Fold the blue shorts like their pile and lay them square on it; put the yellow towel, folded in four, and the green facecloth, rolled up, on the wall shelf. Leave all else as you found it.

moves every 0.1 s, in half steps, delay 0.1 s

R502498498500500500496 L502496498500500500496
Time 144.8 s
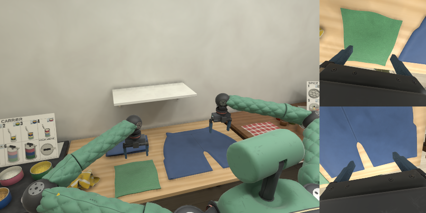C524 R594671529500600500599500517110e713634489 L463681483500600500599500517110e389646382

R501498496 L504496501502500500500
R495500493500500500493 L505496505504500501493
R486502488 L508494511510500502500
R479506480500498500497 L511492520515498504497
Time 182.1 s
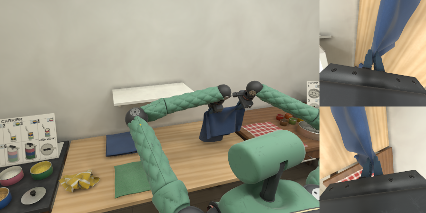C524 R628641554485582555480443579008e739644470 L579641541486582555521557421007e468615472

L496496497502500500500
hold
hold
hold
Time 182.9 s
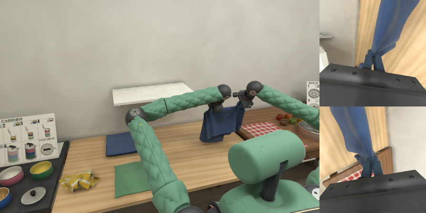C524 R628641554485582555480443579008e739644470 L579641541486582556520558421007e468615472

hold
hold
hold
hold
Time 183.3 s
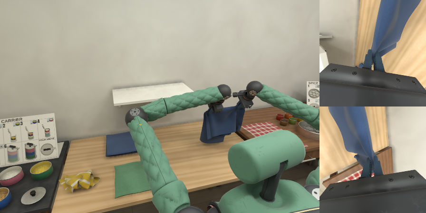C524 R628641554485582555480443579008e739644470 L579641541486582556520558421007e468615472

hold
hold
hold
hold
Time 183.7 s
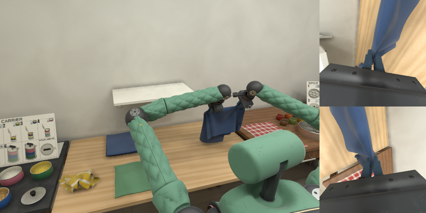C524 R628641554485582555480443579008e739644470 L579641541486582556520558421007e468615472

hold
hold
hold
hold
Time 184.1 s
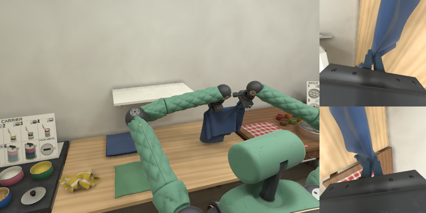C524 R628641554485582555480443579008e739644470 L579641541486582556520558421007e468615472

hold
hold
hold
hold
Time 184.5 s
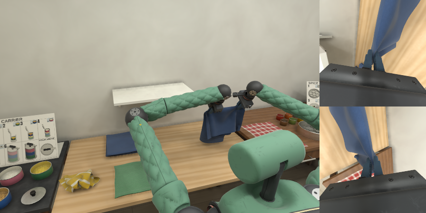C524 R628641554485582555480443579008e739644470 L579641541486582556520558421007e468615472

hold
hold
hold
hold
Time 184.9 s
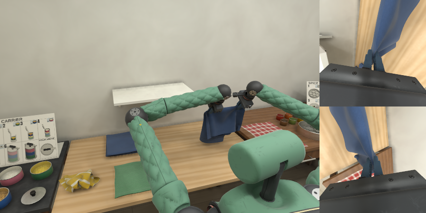C524 R628641554485582555480443579008e739644470 L579641541486582556520558421007e468615472

hold
hold
hold
hold
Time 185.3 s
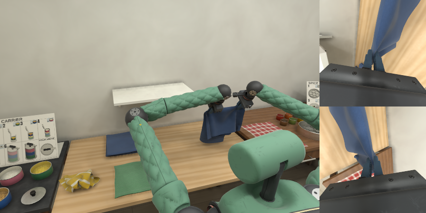C524 R628641554485582555480443579008e739644470 L579641541486582556520558421007e468615472

hold
hold
hold
hold
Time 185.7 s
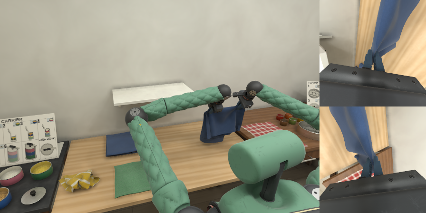C524 R628641554485582555480443579008e739644470 L579641541486582556520558421007e468615472

hold
hold
R494496497 L495496495
R490494496 L491496494502500500500
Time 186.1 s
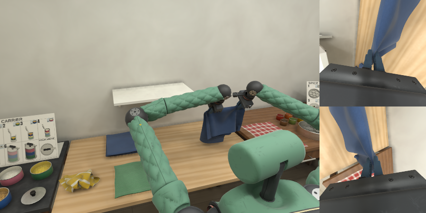C524 R628641554485582555480443579008e739644470 L579641541486582556520558421007e468615472

R485494494504500499500 L485496494
R479494493 L479496493504500501500
R471496491506500501500 L471496491506500501500
R465496490506500503500 L465496490506500503500
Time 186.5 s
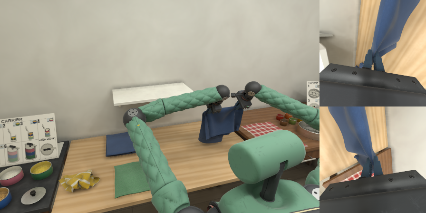C524 R625641553485581557479441578008e737644471 L576641540486581557520559422007e466615471

R459496489508500503500 L459496489508500503500
R455494489508500501500 L453494489510500502500e462506482
R448494486510500502500 L445494487510500502500e455506477
R442494485512500502500 L442494485510500504500e453510476
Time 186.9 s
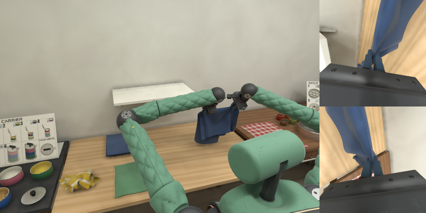C524 R616641551484578561480437575008e734644474 L567641538485577562519563425007e458616467

R438496484512500502500 L438496484510500504500e449514476
R434496483512500504500 L434496483512500502500e446514471
R430494483512500504500 L428496482514500502500e443518467
R426494482514500502500 L426496482514500504500e439518462
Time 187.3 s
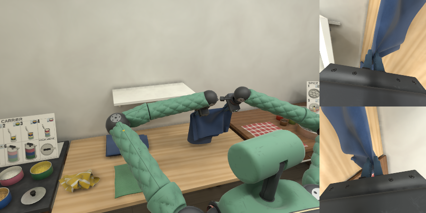C524 R603641548482572567482431570008e728642480 L555640535483572567518569430007e447616460

R422494482516500503500 L422496482514500504500e438520458
R418494481515500504500 L418494481515500504500e435522453
R416496479515500504500 L416496479515500504500e433524449
R414496478515500504500 L414496480515498504500e432526445
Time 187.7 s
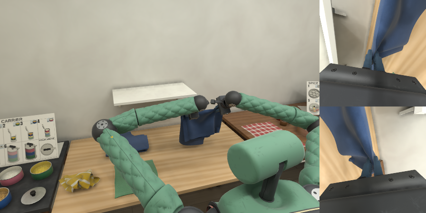C524 R585640544481564575484423562008e715640489 L536640531481563575515577439007e429620447

R414496480516500503500 L412496480516498503500e432530441
R412494480516500503500 L410496480516500503500e431534434
R408494479517500505500 L408494477517500505500e430538430
R406496477517500505500 L406496477517500505500e435540427
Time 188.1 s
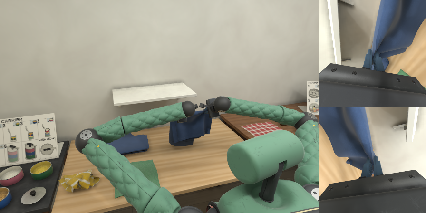C524 R569640540479556580486417554008e704638495 L520640528480555581514583446007e419624436

R408494477517500505500 L408496479517500505500e437540423
R408494477519500505500 L406494479517500505500e438540417
R408496477519500505500 L408494477517500505500e442544416
R408496477517500505500 L408494477517498505500e447544415
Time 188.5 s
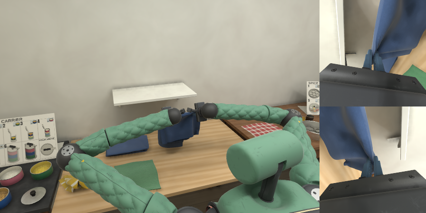C524 R547640535478543587489410542008e682635504 L498640523478543587511590458007e402633414

R408496479517500505500 L408494477517498505500e451548413
R410494480517500505500 L410494480517500505500e456546410
R414494478517500505500 L414494480517500505500e461544411
R416496479517500505500 L414494480517500505500e466546410
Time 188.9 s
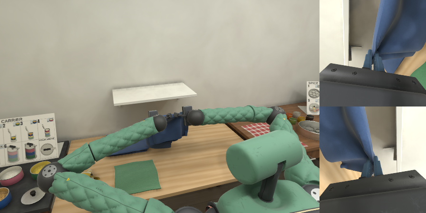C524 R528639531476532592492405531008e663633508 L479639519476532592508595469007e393642394

R416494481518500503500 L414494478517500505500e472546410
R418494481516500503500 L418494479517500505500e475544413
R420494481515500504500 L420494481517500505500e481538416
R420496479515500504500 L420494481515500504500
